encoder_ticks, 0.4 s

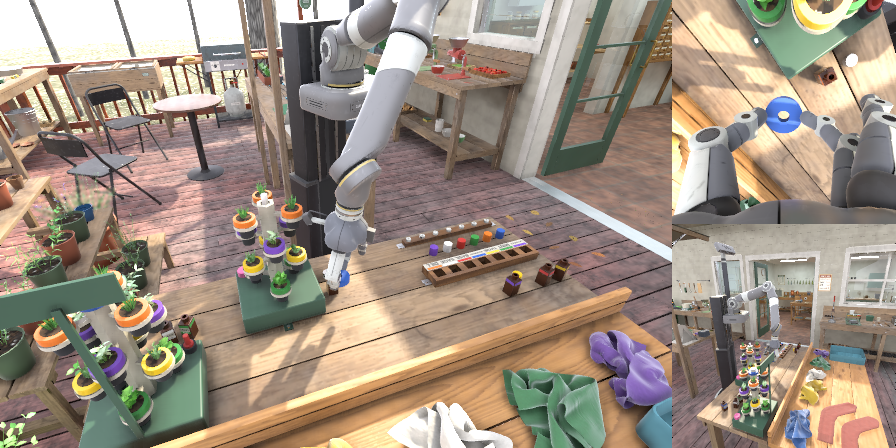R joints 9 63 -35 101 37 39 156, 456 -346 948, -11 -8 -99, -55 84 -1, 45, tips 0 -35 176, 30 105 171, 0 33 177, -30 106 171. Torso joints 995. Base. Camera 965 -741 1520, -66 51 -55, 62 78 -2
2153,2770,1646,3193,2465,2497,3828,45,0,-35,176,30,105,171,0,33,177,-30,106,171,995,0,0,2048

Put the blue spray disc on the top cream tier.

2136,2671,1542,3196,2349,2649,3833,30,0,-25,173,30,99,175,0,19,174,-30,97,175,995,0,0,2048
